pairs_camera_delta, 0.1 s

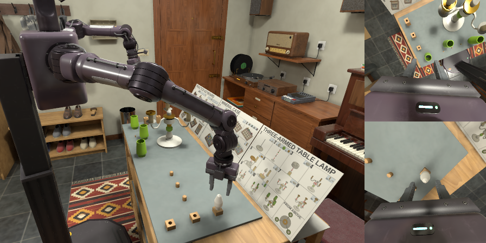R 144 258 848, -2 91 41, 90 19 -39, 54. L -290 -296 1467, 18 91 37, -13 40 -91, 46. Base. Camera 714, 1 -91 -41

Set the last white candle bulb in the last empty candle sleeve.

R: position x=+0 y=+0 z=+0 | L: position x=-9 y=-1 z=+5 rotation rx=+0.4 ry=-6.2 rz=-3.2 | base forward=+0 left=+0 turn_left=+0.0
